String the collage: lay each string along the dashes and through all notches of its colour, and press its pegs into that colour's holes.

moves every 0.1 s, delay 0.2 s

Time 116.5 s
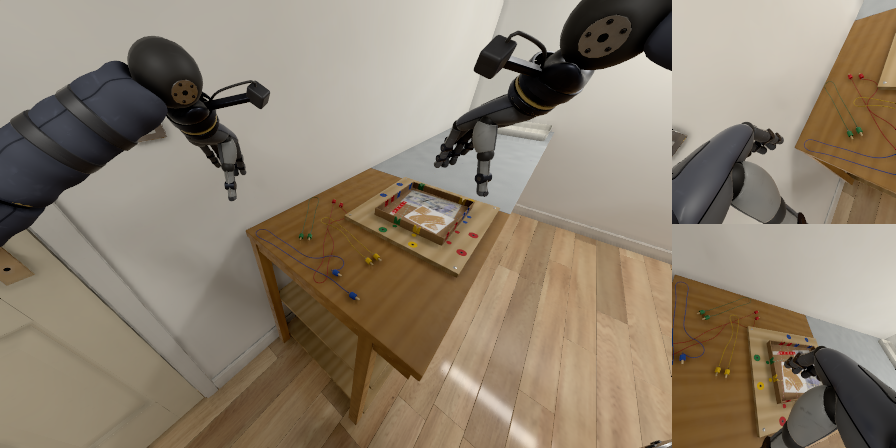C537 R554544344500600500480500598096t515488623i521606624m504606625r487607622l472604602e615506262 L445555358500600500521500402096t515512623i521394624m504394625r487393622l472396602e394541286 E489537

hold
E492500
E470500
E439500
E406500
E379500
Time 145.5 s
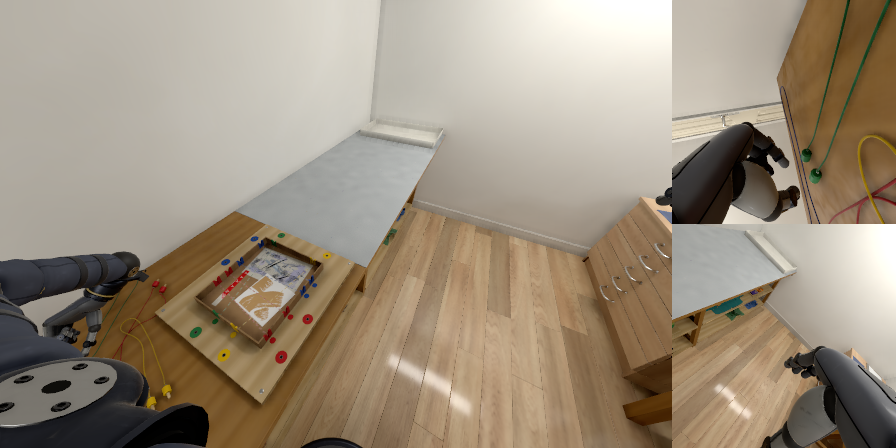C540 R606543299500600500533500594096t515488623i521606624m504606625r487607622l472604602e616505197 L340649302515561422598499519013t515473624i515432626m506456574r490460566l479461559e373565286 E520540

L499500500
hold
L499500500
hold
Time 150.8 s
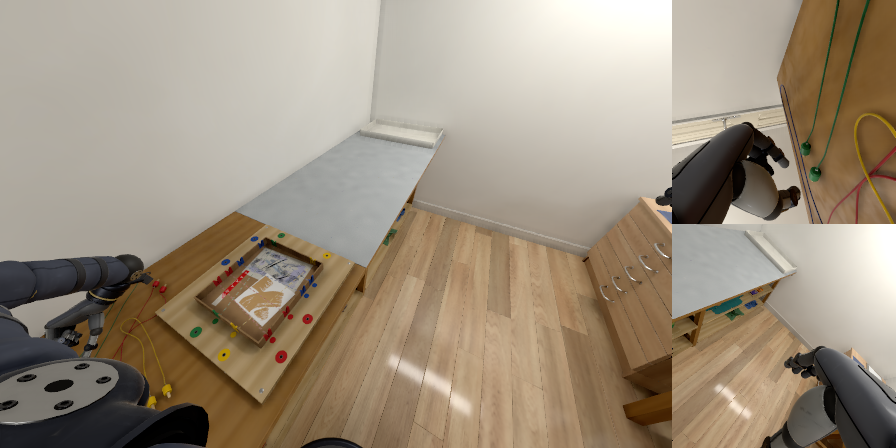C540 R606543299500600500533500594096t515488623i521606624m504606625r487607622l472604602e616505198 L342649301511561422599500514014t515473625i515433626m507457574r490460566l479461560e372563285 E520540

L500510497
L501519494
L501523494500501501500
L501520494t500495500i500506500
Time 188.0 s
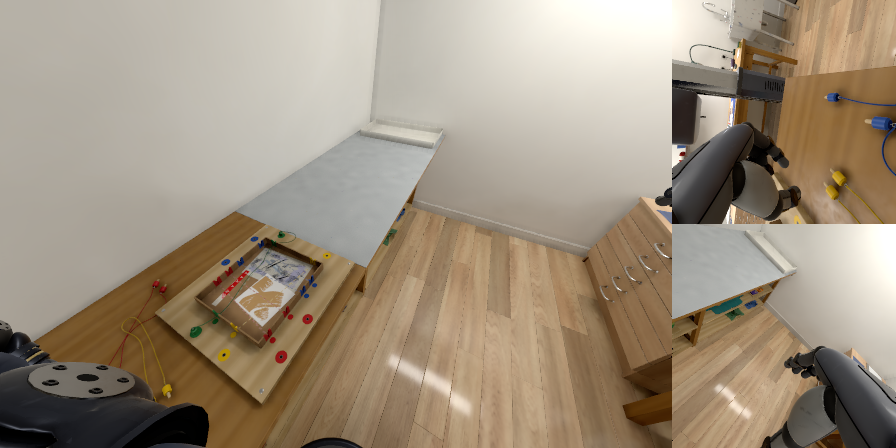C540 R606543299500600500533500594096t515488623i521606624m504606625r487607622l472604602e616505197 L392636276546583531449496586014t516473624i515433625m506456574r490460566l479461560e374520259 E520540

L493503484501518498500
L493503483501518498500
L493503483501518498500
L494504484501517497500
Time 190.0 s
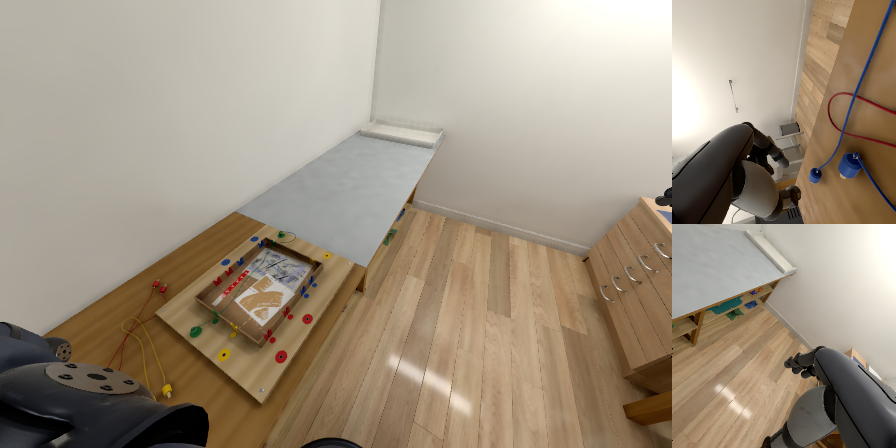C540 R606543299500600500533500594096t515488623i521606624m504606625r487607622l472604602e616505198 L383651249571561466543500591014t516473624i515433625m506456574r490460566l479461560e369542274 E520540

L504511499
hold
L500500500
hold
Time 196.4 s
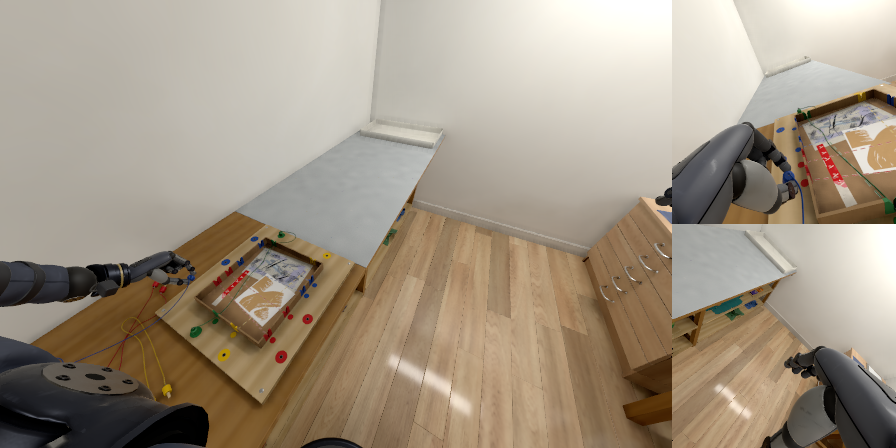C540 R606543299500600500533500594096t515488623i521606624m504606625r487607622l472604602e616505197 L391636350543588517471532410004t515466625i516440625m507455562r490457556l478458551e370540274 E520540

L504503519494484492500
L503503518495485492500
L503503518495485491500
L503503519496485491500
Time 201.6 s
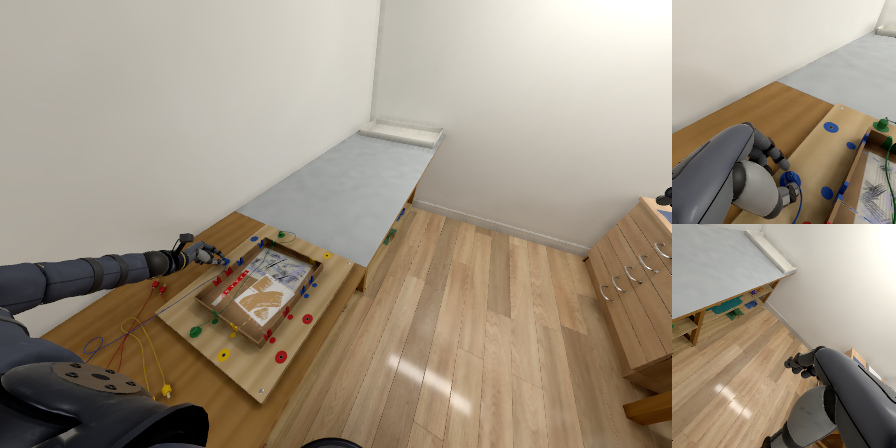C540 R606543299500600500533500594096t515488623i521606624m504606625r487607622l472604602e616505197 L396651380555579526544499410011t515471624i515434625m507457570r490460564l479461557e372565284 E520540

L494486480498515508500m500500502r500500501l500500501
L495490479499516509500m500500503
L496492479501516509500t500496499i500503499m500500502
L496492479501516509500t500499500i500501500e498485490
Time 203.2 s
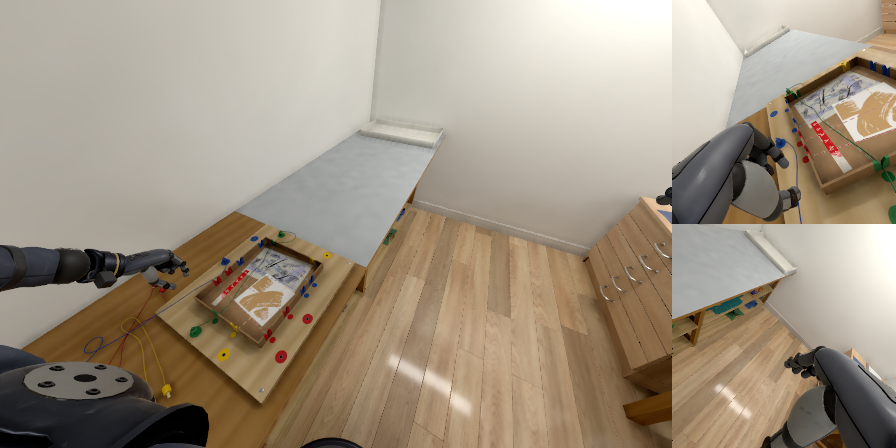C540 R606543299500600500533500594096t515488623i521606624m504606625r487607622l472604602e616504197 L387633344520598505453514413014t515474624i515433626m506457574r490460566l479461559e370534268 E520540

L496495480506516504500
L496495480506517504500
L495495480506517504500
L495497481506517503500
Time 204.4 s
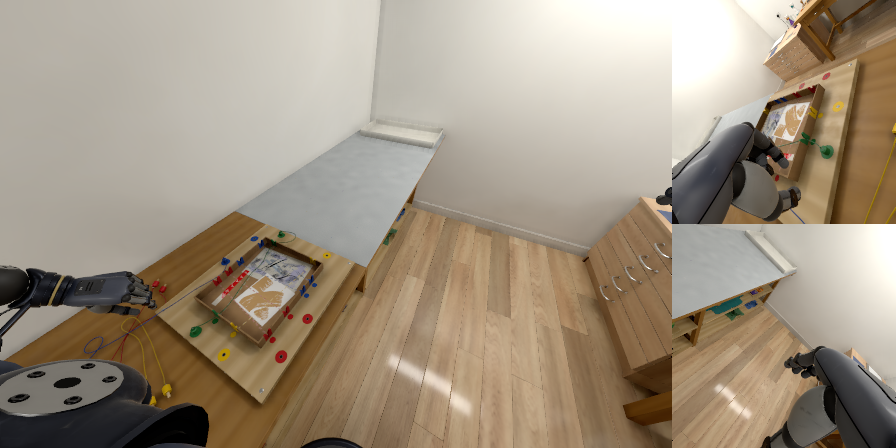C540 R606543299500600500533500594096t515488623i521606624m504606625r487607622l472604602e616505197 L381628319514597522404519478014t515474624i515433626m506457574r490460566l479461559e370530256 E520540

L496501484505518501500
L496502485505518501500
L496503485505518501500
L496504485504518501500
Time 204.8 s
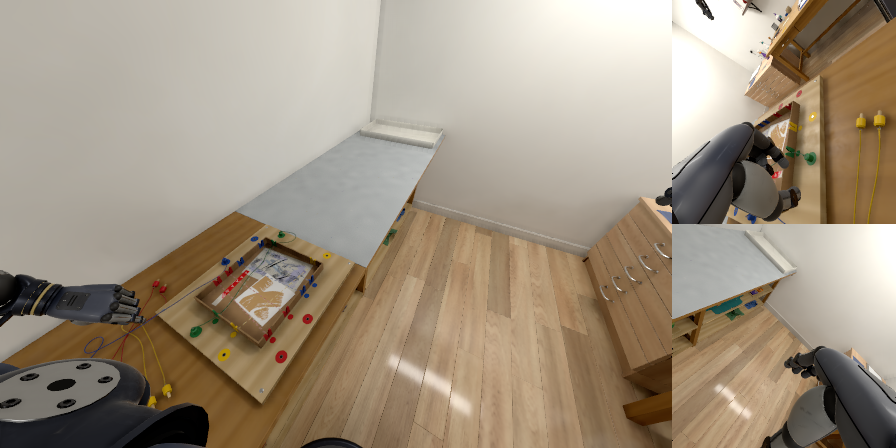C540 R606543299500600500533500594096t515488623i521606624m504606625r487607622l472604602e616505198 L379629312518595526402517506014t515474624i515433626m506457574r490460566l479461559e369531255 E520540

L496504485504518501500
L496504485505517501500
L496504485505517501500
L495504485505518500500
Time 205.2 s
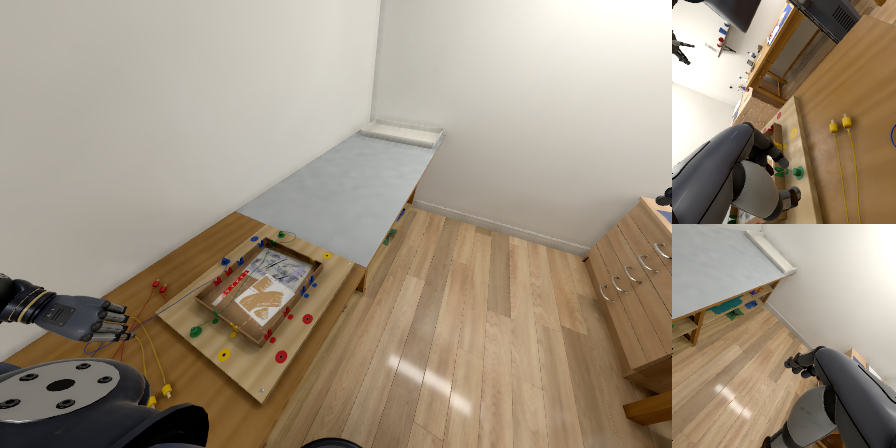C540 R606543299500600500533500594096t515488623i521606624m504606625r487607622l472604602e616505197 L377631305524593527407515534014t515474624i515433626m506457574r490460566l479461559e369533256 E520540

L495504486504518500500
L495504486504518500500
L496504486505518499500
L496504486505518498500
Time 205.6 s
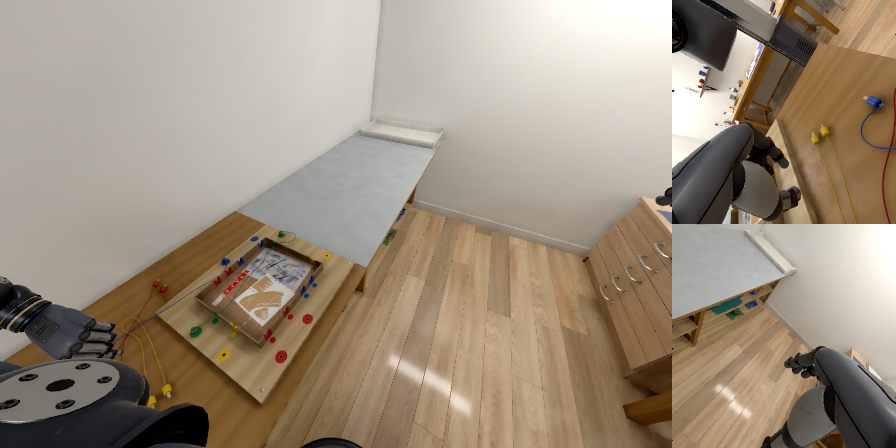C540 R606543299500600500533500594096t515488623i521606624m504606625r487607622l472604602e616505197 L376632298531591527420511558014t515474624i515433626m506457574r490460566l479461559e369534256 E520540

L496504486504517498500
L496505486504517498500
L495505486504518498500
L495504486504518498500e499504499
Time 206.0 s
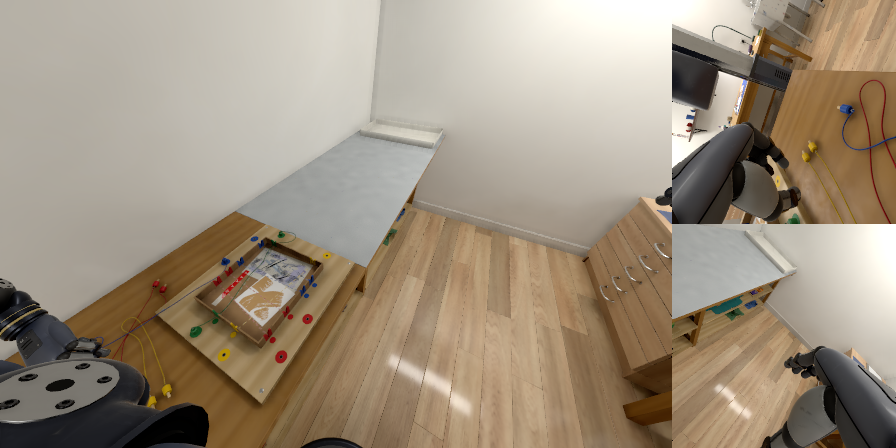C540 R606543299500600500533500594096t515488623i521606624m504606625r487607622l472604602e616505197 L374634292541588524438508578014t515474624i515433626m506457574r490460566l479461559e368535257 E520540

L495504486504518497500
L496504486503518497500
L496505486503517497500
L496505486503517496500
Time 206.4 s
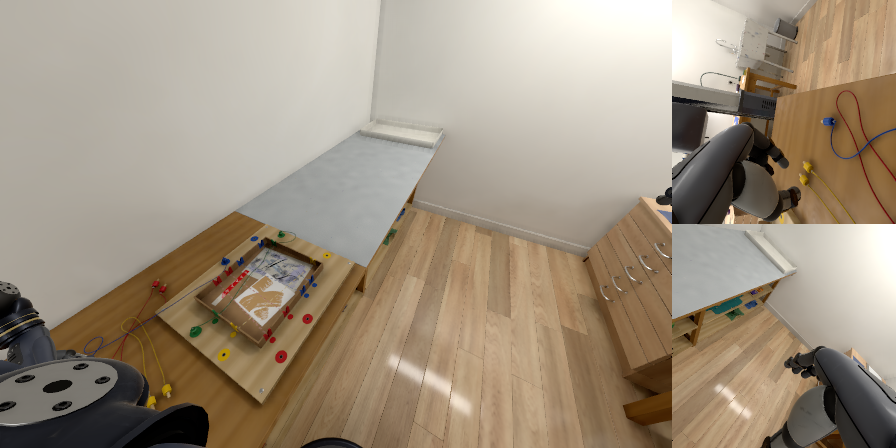C540 R606543299500600500533500594096t515488623i521606624m504606625r487607622l472604602e616505197 L372636285550585517463504593014t515474624i515433626m506457574r490460566l479461559e368536258 E520540

L495504487503518496500
L495504487502518496500
L496505487502518496500
L496506487501518495500
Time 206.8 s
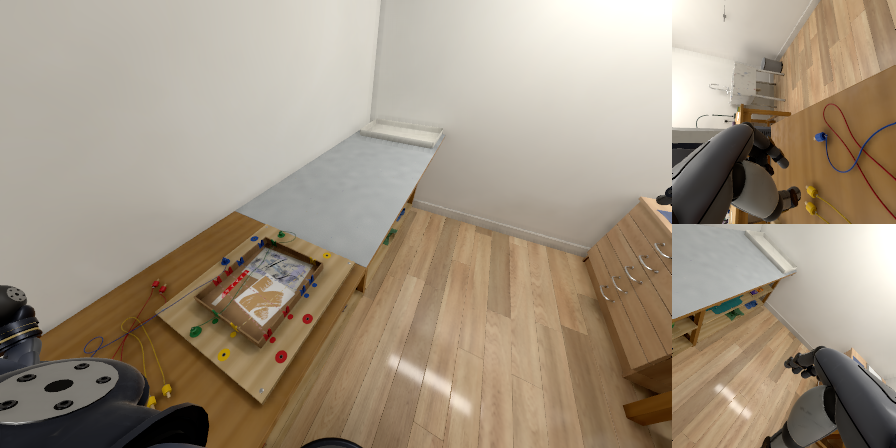C540 R606543299500600500533500594096t515488623i521606624m504606625r487607622l472604602e616505197 L371637279558581506489501599014t515474624i515433626m506457574r490460566l479461559e368537259 E520540

L496509487500517493500
L496512487499516492500
L496515488498516491500
L495517489497515490500
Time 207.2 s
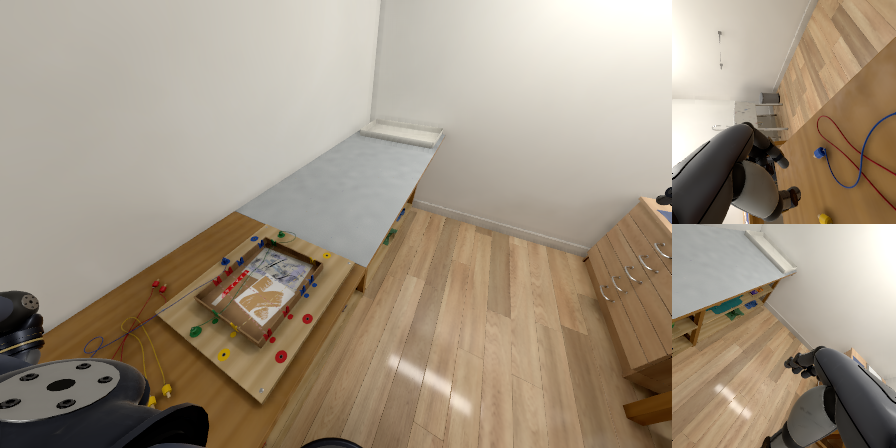C540 R606543299500600500533500594096t515488623i521606624m504606625r487607622l472604602e616505198 L369641272565575490516499599014t515474624i515433626m506457574r490460566l479461559e368539261 E520540

L496519489496514490500
L497518490496512491500
L499510494497507495500
L500503498499503499500
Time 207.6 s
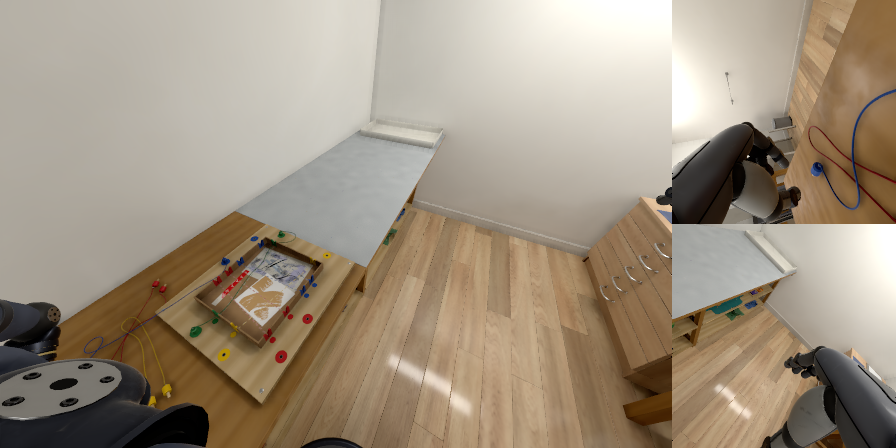C540 R606543299500600500533500594096t515488623i521606624m504606625r487607622l472604602e616505197 L368648267572564472537499593014t515474624i515433626m506457574r490460566l479461559e368547269 E520540

L500500500
hold
L500501500
L502510500
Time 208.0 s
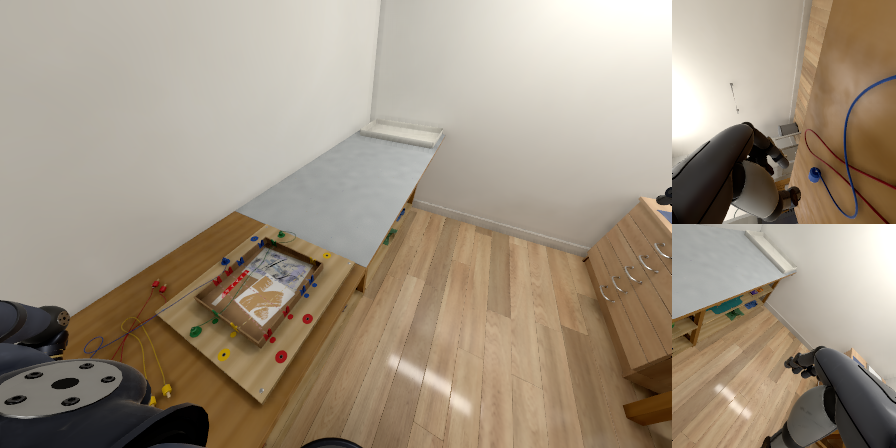C540 R606543299500600500533500594096t515488623i521606624m504606625r487607622l472604602e616505198 L367649266572561467541500591014t515474624i515433626m506457574r490460566l479461559e368550272 E520540

L504519499
L505522499
L505520499500501501500t500494500i501506500
L504512499
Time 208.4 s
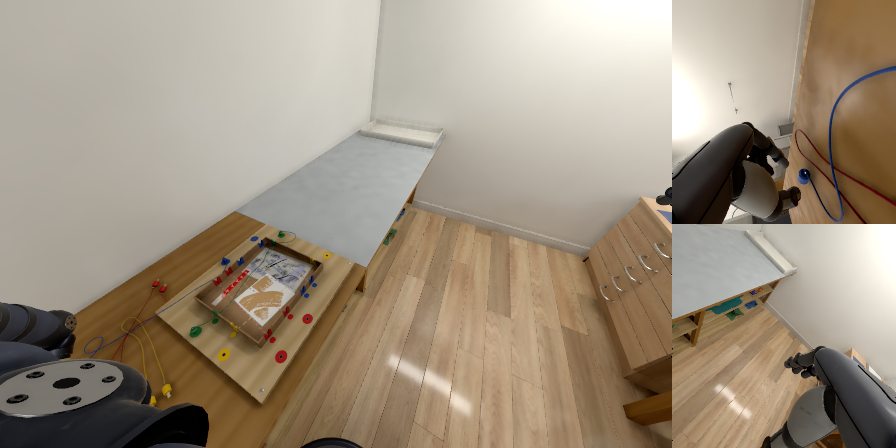C540 R606543299500600500533500594096t515488623i521606624m504606625r487607622l472604602e616505197 L369655265572561467541500591014t515474624i515433626m506457574r490460566l479461559e368553274 E520540

L502504499t500494500i501507500
Lt500495500i501507500
Lt500495500i500507500
Lt500495499i500506498
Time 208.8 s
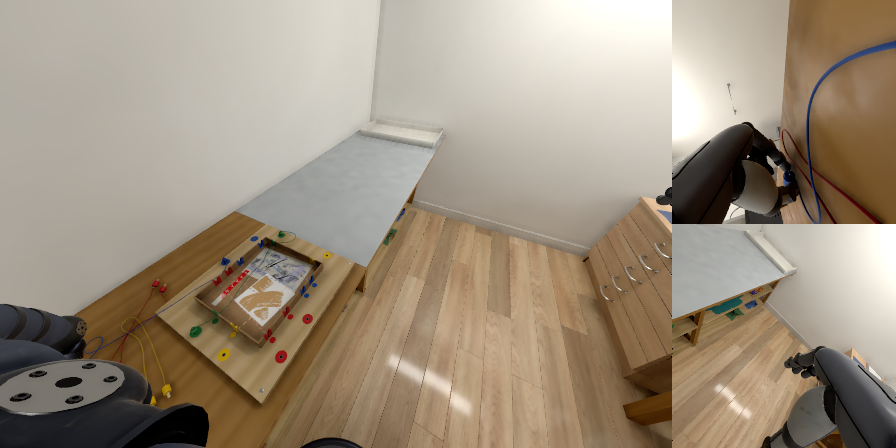C540 R606543299500600500533500594096t515488623i521606624m504606625r487607622l472604602e616505197 L370659265571562467542500591005t515468625i516439626m506457574r490460566l479461559e369557277 E520540

Lt501488497i502513496m500500498r500500498l500500498
L500499501m500500497r500500497l501500497
L496489502m500500497r500500497
L493479502500499501500t502488496i502512496m500500497r500500497l501499497
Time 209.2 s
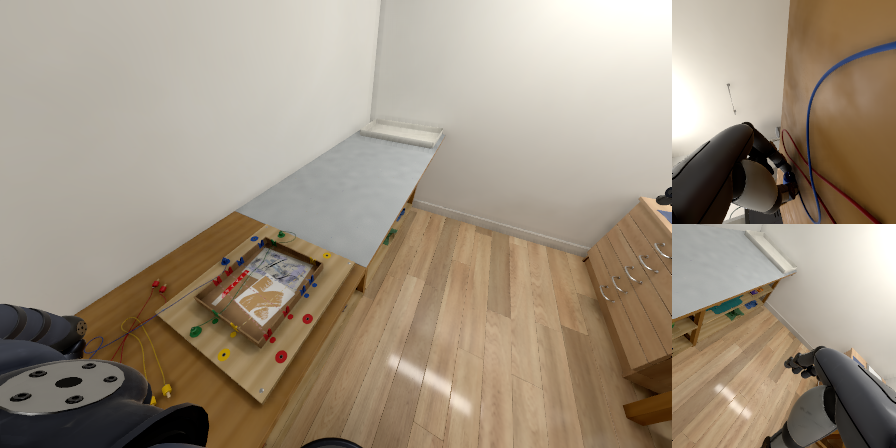C540 R606543299500600500533500594096t515488623i521606624m504606625r487607622l472604602e616505197 L370659265571562467542500591003t514467625i516441626m506456573r490460565l479461558e369557277 E520540

L493477501501495504500m500500497r500500497
L494480501502490507500
L496486500502487509500m500500497r500500497l500500498e497484482
L498492499502486510500
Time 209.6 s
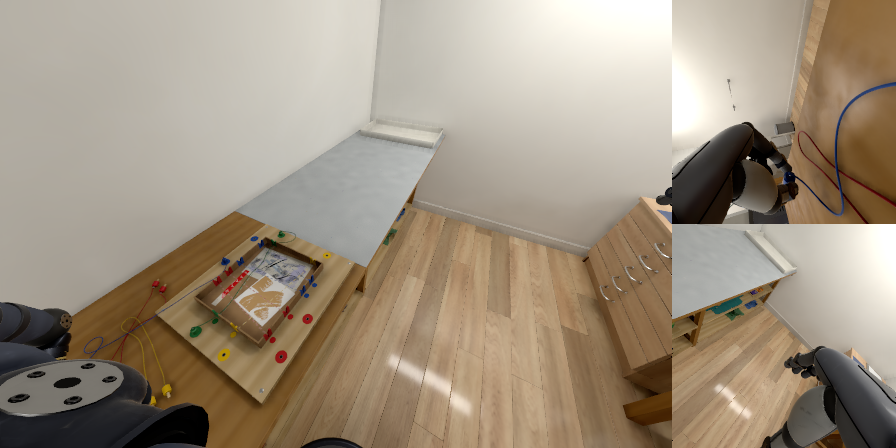C540 R606543299500600500533500594096t515488623i521606624m504606625r487607622l472604602e616504197 L367652266570565471537501593003t514467625i516442626m506456569r490460561l479460555e368551273 E520540

L500495500501485510500m500500497r500499497l500500498
L500495500500485511500
L500495500499485511500m500500497l500499499
L500495501499485511500m500499498r499499499l500499499
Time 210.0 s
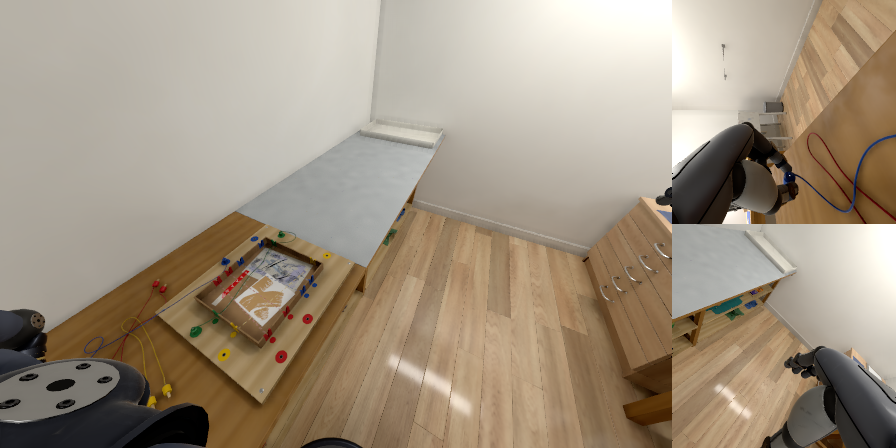C540 R606543299500600500533500594096t515488623i521606624m504606625r487607622l472604602e616505198 L366648267564576487516503599003t514468625i516442626m507456566r491459558l479460553e367545266 E520540

L500495502498485511500
L500494502497485510500
L502492504497485509500m500500499r500498499l500499499
L505487506496485507500
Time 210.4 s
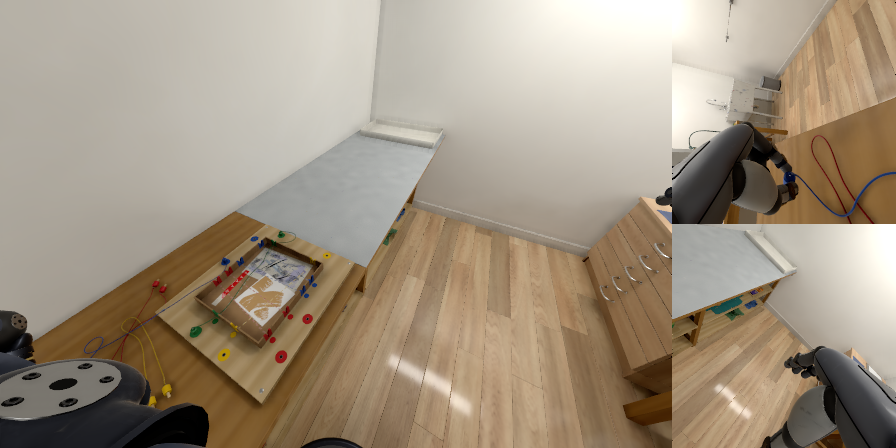C540 R606543299500600500533500594096t515488623i521606624m504606625r487607622l472604602e616505198 L366647268551586498492507599004t514468625i516442626m507455564r490458557l479459552e368540262 E520540

L513477510496488502500
L520468515497491496500
L524462518498493492500t502486497i502513496e503487486
L526460519499494491500t502485496i502515495e503488485
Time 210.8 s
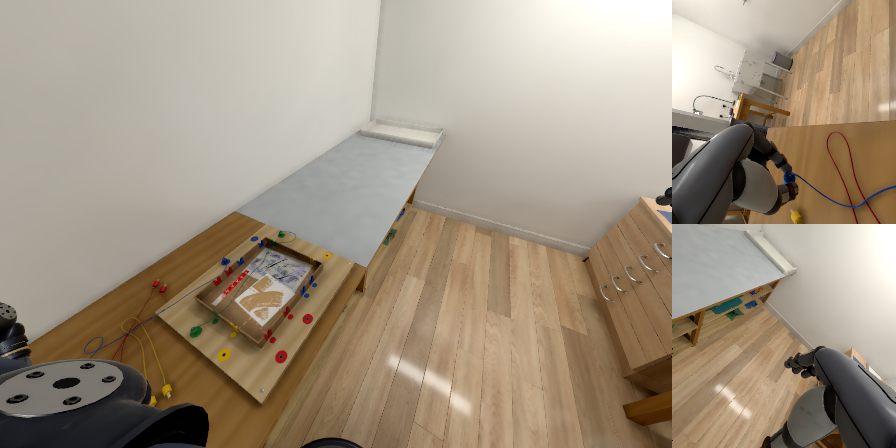C540 R606543299500600500533500594096t515488623i521606624m504606625r487607622l472604602e616505197 L369639272545589503472511595004t514468625i516442626m507455563r490457556l478458551e369534259 E520540

L527459519500495491500t502483495i502517494
L527459519500495490500t502481494i503519493
L527458519500494490500t502479493i503520492
L527458520500494490500t503477492i504522491
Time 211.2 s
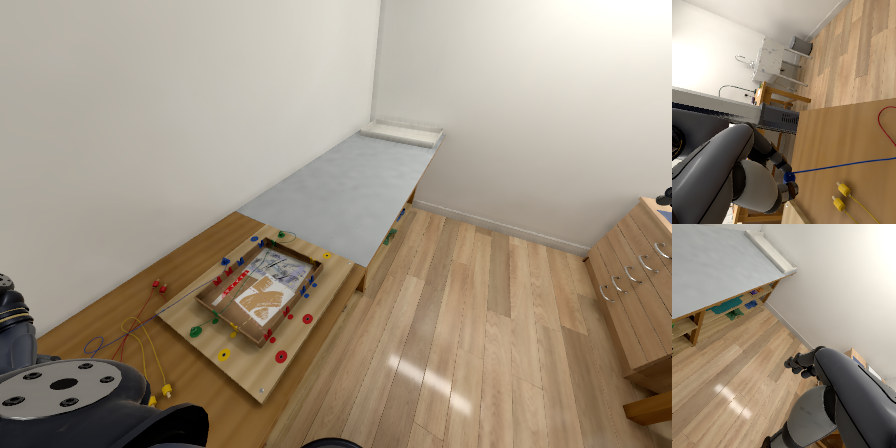C540 R606543299500600500533500594096t515488623i521606624m504606625r487607622l472604602e616505198 L381621280555583506465516592003t514467625i516442626m507455563r490457556l478458551e370528253 E520540

L527459519501495490500
L527460519502495490500
L527459519502495491500
L527459519502495491500e502496491
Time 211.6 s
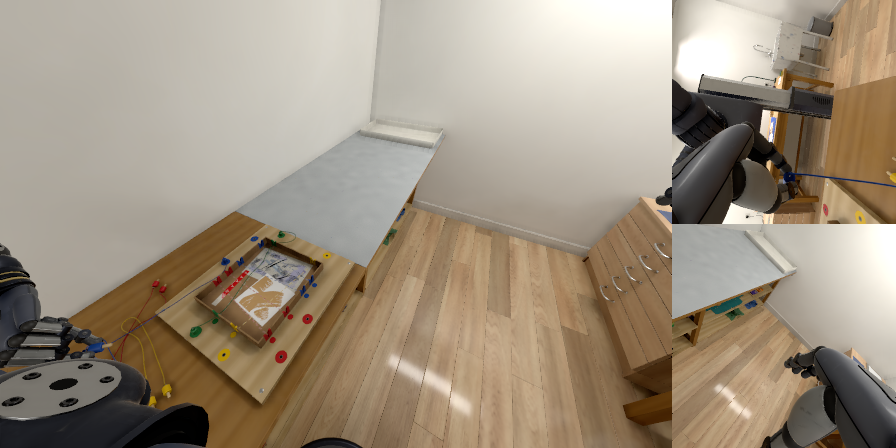C540 R606543299500600500533500594096t515488623i521606624m504606625r487607622l472604602e616505197 L393602289565575512460521589003t514467625i516442626m507455563r490457556l478458551e372523249 E520540

L527459519502495490500
L526459519503495490500
L526459519503495491500
L527459519503496492500
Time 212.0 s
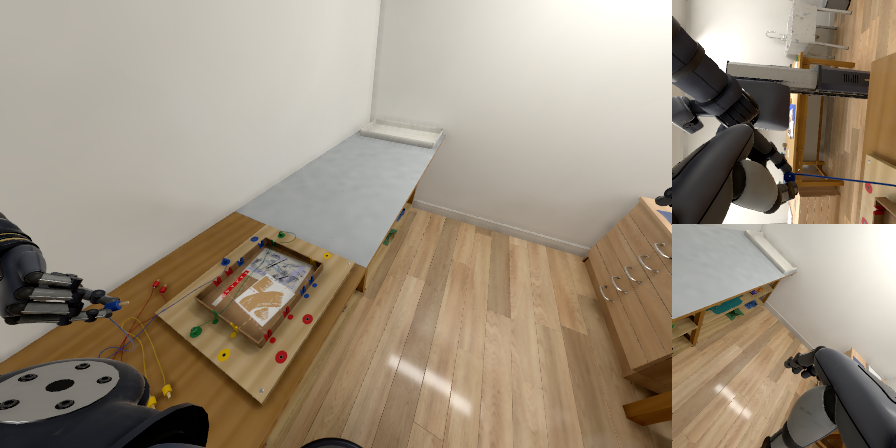C540 R606543299500600500533500594096t515488623i521606624m504606625r487607622l472604602e616505198 L405584298574565519457524587003t514467625i516442626m507455563r490457556l478458551e374521245 E520540

L528459518504496492500
L527460518504495491500
L527459519504495491500
L527459519505496492500
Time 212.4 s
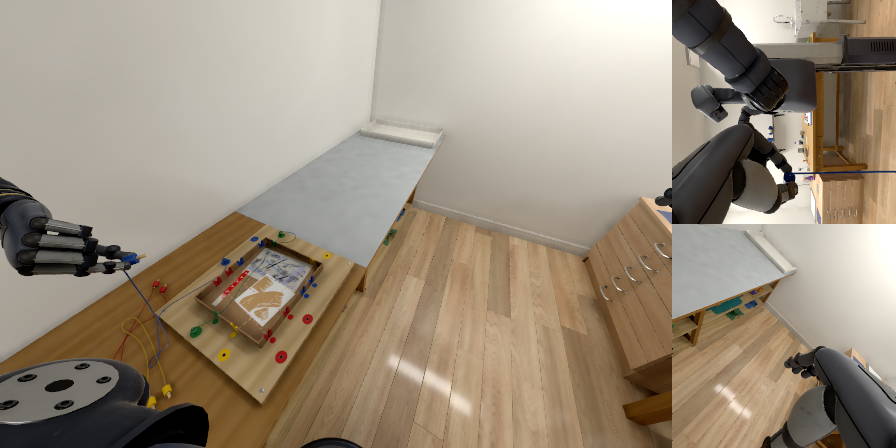C540 R606543299500600500533500594096t515488623i521606624m504606625r487607622l472604602e616505197 L418565306579555527454524585003t514467625i516442626m507455563r490457556l478458551e375519243 E520540

L527460518505496493500
L527459518505496493500
L527459519506496493500
L527459519506496493500e501498509
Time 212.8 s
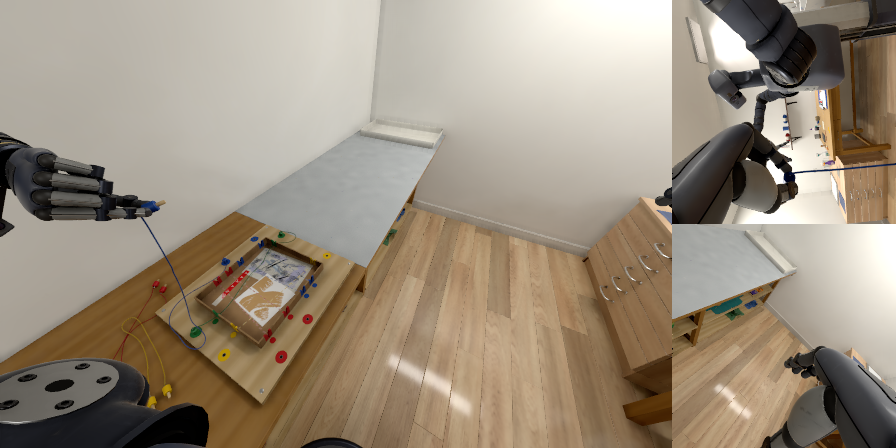C540 R606543299500600500533500594096t515488623i521606624m504606625r487607622l472604602e616505197 L430547315582544535451524584003t514467625i516442626m507455563r490457556l478458551e375518244 E520540

L527459519506496493500e502496510
L527459519506496493500
L527459518507496494500
L527460519507496495500
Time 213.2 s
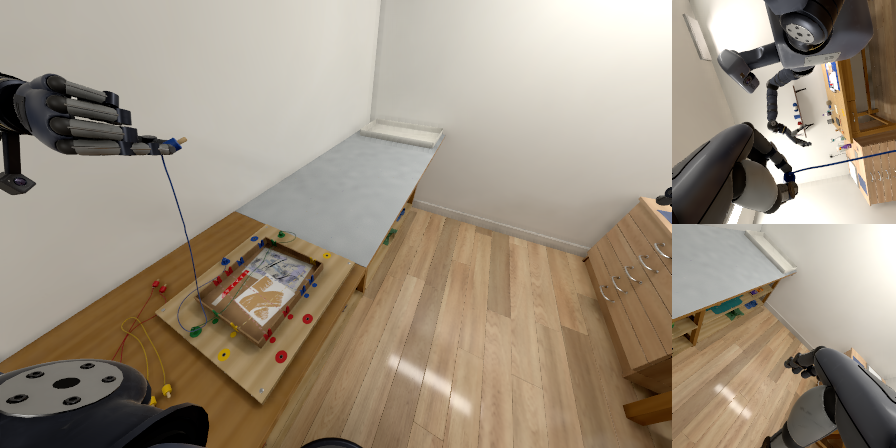C540 R606543299500600500533500594096t515488623i521606624m504606625r487607622l472604602e616505197 L442527324584533543449521583003t514467625i516442626m507455563r490457556l478458551e376516248 E520540

L527460519507496495500e507490517
L528459519508496495500e510486517
L528459519508496495500e512484517
L528459518508496496500
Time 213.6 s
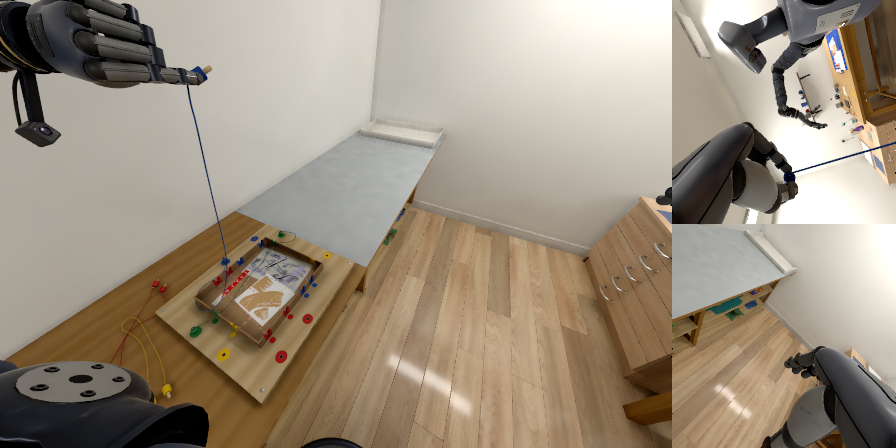C540 R606543299500600500533500594096t515488623i521606624m504606625r487607622l472604602e616504197 L454509332583522550446517582003t514467625i516442626m507455563r490457556l478458551e378513256 E520540

L528459518508496496500
L528459519508496496500
L528459519508496497500
L528459519508497498500e523482520
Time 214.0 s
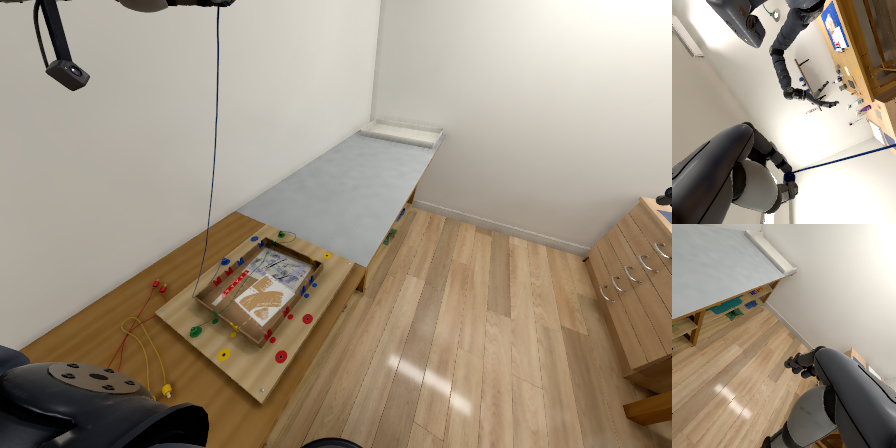C540 R606543299500600500533500594096t515488623i521606624m504606625r487607622l472604602e616505197 L467490341581511557442510581003t514467625i516442626m507455563r490457556l478458551e384505264 E520540

L528459518508497498500e521487524
L529462519509496498500e520492526
L531473522510495498500e519495527
L534486524511495498500e517499527
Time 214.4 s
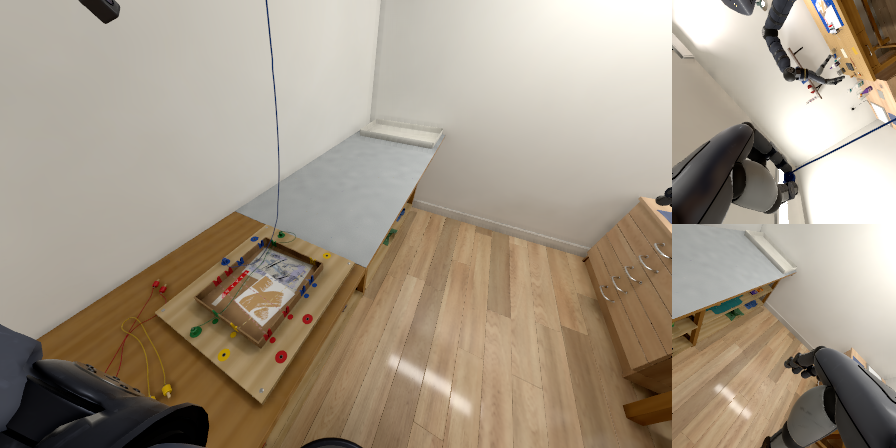C540 R606543299500600500533500594096t515488623i521606624m504606625r487607622l472604602e615505197 L479472349579502562438502579003t514467625i516442626m507455563r490457556l478458551e394497273 E520540

L535501523512495498500e511503524
L532514522512495497500
L527521520511494496500
L520523518509494496500
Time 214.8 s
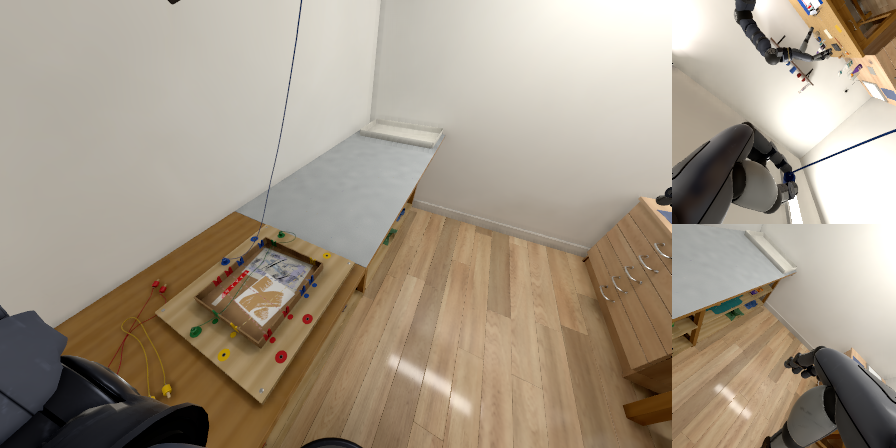C540 R606543299500600500533500594096t515488623i521606624m504606625r487607622l472604602e615505197 L494467360574490567433491573003t514467625i516442626m507455563r490457556l478458551e402496284 E520540

L512522515508495495500
L505520512506494495500t503480494i503519493
L501518507504493494500t502486496i502513496m500499500
L501515501504493494500t502488496i502512496
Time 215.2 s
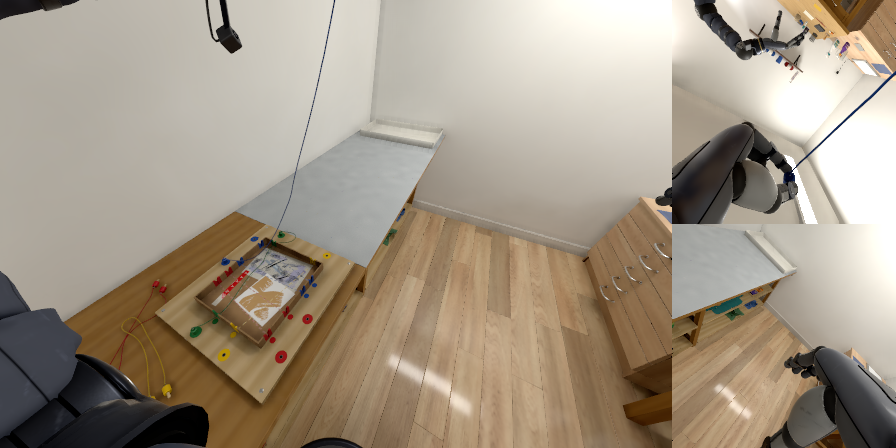C540 R606543299500600500533500594096t515488623i521606624m504606625r487607622l472604602e616505197 L502476368567476571426486566003t514467625i516442626m507455563r490457556l478458551e402501292 E520540

L500509499502495496500t502488497
hold
hold
hold
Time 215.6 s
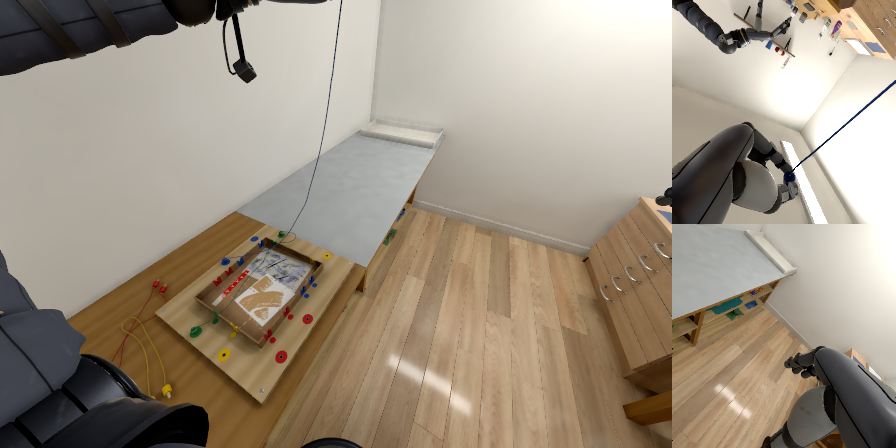C540 R606543299500600500533500594096t515488623i521606624m504606625r487607622l472604602e616505197 L502481369558469575419489558004t514467625i516442626m507455563r490457556l478458551e397509295 E520540

hold
Le502495497
hold
L500500498500501501500e503492493
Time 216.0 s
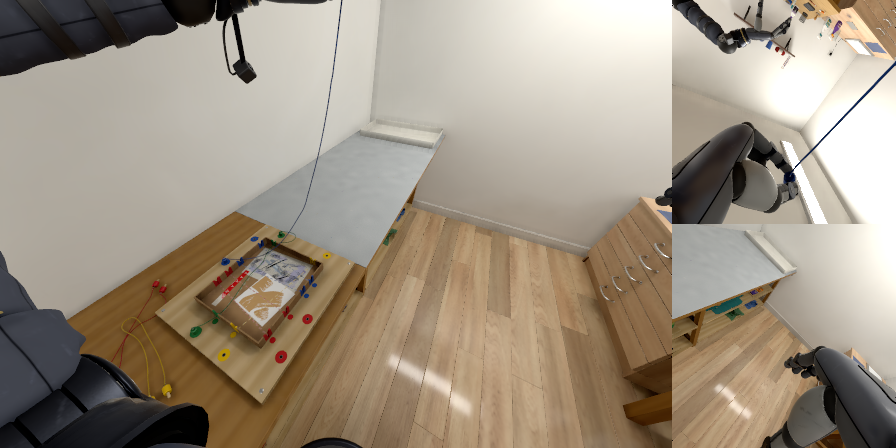C540 R606543299500600500533500594096t515488623i521606624m504606625r487607622l472604602e616505197 L502481369559469575420489558004t514467625i516442626m507455563r490457556l478458551e396509295 E520540

L496501488500502502500e497492487
L491501477499504502500e489497482
L485501466498506502500
L482501460498507503500
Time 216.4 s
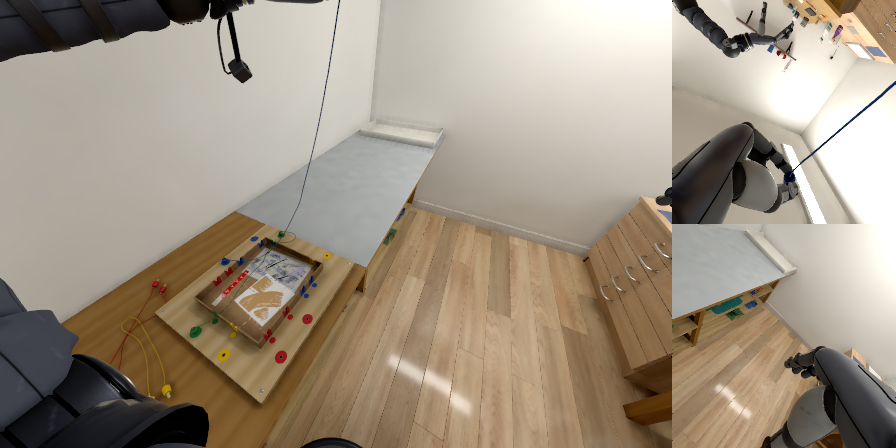C540 R606543299500600500533500594096t515488623i521606624m504606625r487607622l472604602e615505197 L500482365561470574421488560004t514467625i516442626m507455563r490457556l478458551e396506291 E520540

L481501458498508503500t502486496
L483503458497508503500t502484495i502514495
L491506460497508504500t503482494i503516494
L500510464496508505500t503481493i503518493
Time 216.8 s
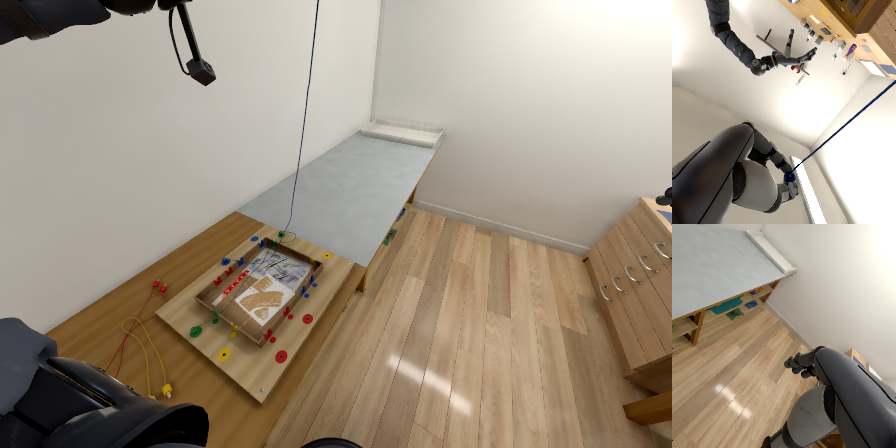C540 R606543299500600500533500594096t515488623i521606624m504606625r487607622l472604602e616505198 L493483348570475567429487569004t514467625i516442626m507455563r490457556l478458551e388507281 E520540

L513515474495507504500t503479493i503521492
L524519484495506503500t502481494i502519493
L529522490495505504500t502487496i502513496
L528522492495504503500t502488497i502512496
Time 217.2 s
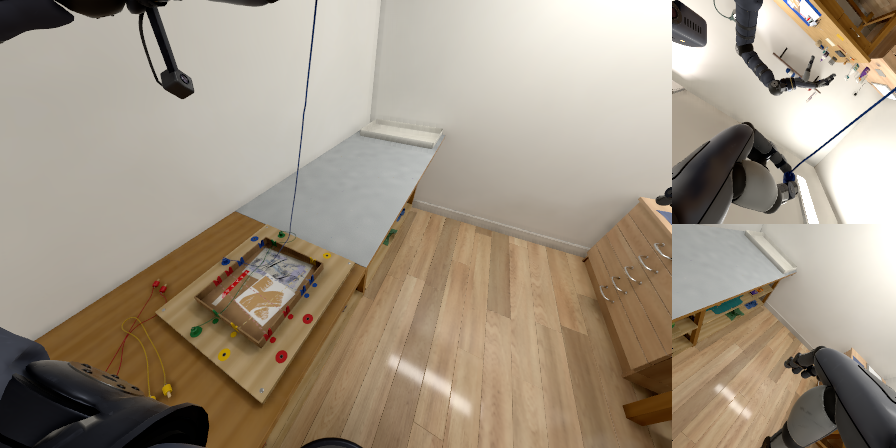C540 R606543299500600500533500594096t515488623i521606624m504606625r487607622l472604602e616505198 L496488334578483560437488577003t514467625i516442626m507455563r490457556l478458551e384509274 E520540

L524523492494504502500
L519526494494504502500
L512528498494503502500
L507529501493502502500
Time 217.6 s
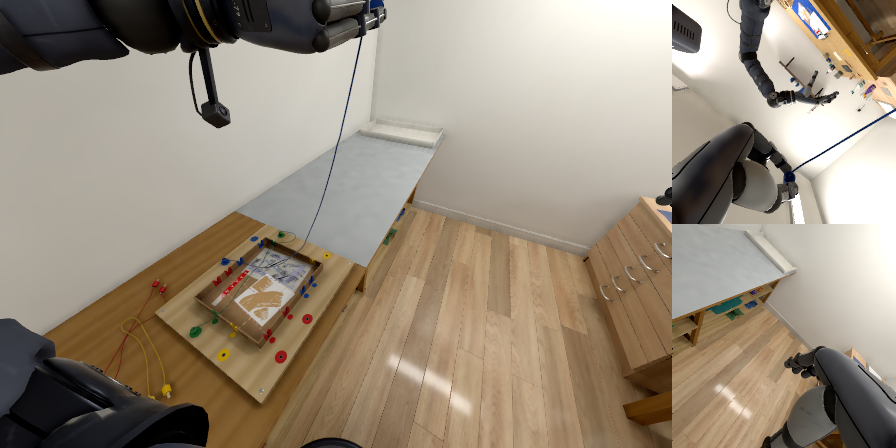C540 R606543299500600500533500594096t515488623i521606624m504606625r487607622l472604602e615505197 L507499330582491557443492582004t514467625i516442626m507455563r490457556l478458551e388507280 E520540

L504530502493502502500
L502530503494502501500
L501533502493502501500
L500536500491502501500
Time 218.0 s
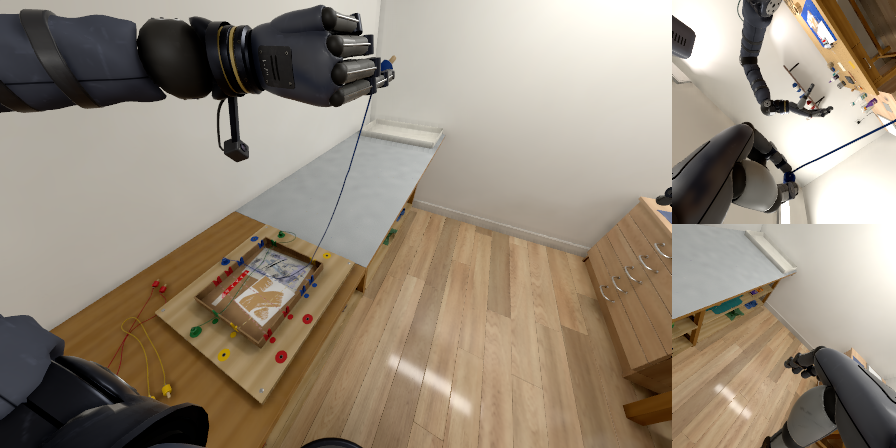C540 R606543299500600500533500594096t515488623i521606624m504606625r487607622l472604602e616505197 L511512330584499554446499584004t514467625i516442626m507455563r490457556l478458551e389509285 E520540

L498540497490501501500e495515509
L495544494489500500500e492519507
L493546495487499500500e490524508
L493545500485498500500t502486496i502513496
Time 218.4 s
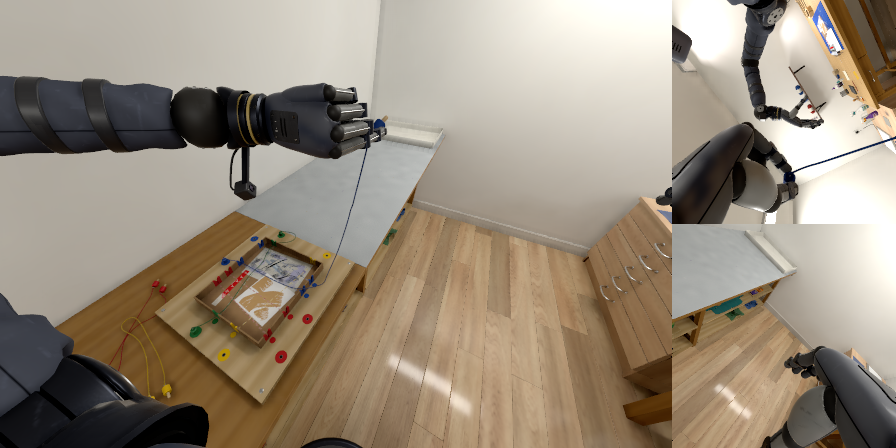C540 R606543299500600500533500594096t515488623i521606624m504606625r487607622l472604602e616505197 L510529329585507552447510584004t514467625i516442626m507455563r490457556l478458551e387515290 E520540

L496535518484495499500t502484495i503515495
L499522537485493499500t502486496i502513496
L500514547485492499500t502488496i502512496
L499510548486491498500
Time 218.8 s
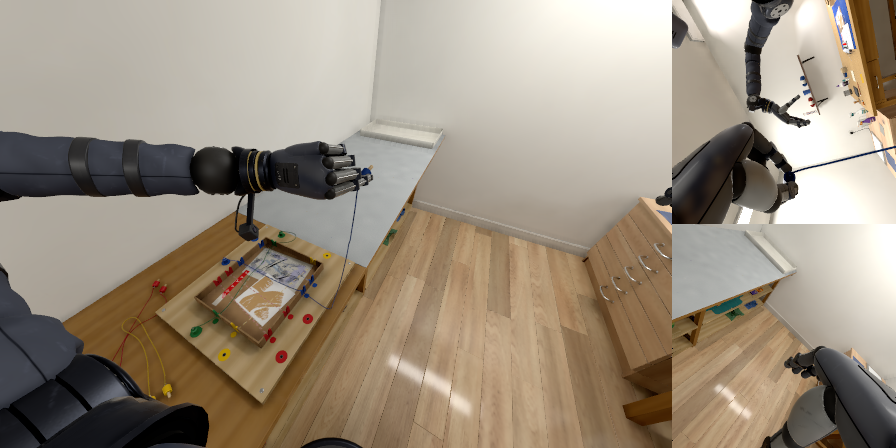C540 R606543299500600500533500594096t515488623i521606624m504606625r487607622l472604602e616505198 L508547334582518554443530577004t514467625i516442627m507455563r490457556l478458551e385526295 E520540

L493510542486489498500t502487496i502513496
L486512533486488498500i501512496
L479515524487488497500
L475517519487487496500
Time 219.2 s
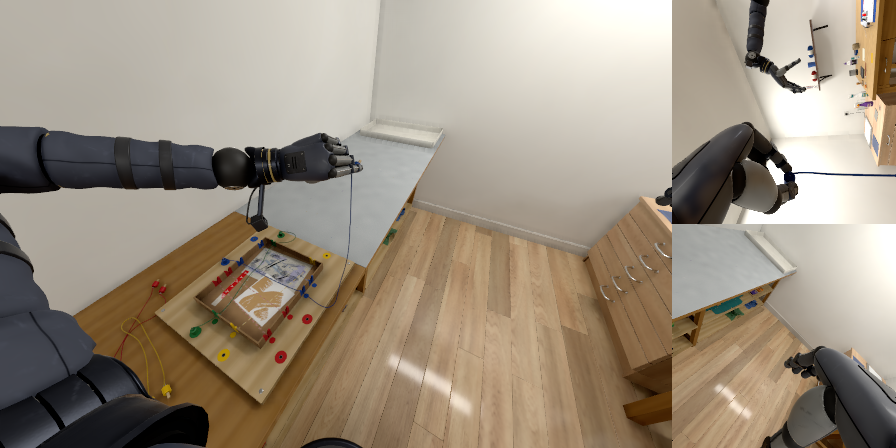C540 R606543299500600500533500594096t515488623i521606624m504606625r487607622l472604602e615505197 L505552354575528560434547559004t514467625i516442627m507455563r490457556l478458551e389526301 E520540

L474518515487487496500
L473518514488488496500
L471518515488487496500
L468518515488487495500
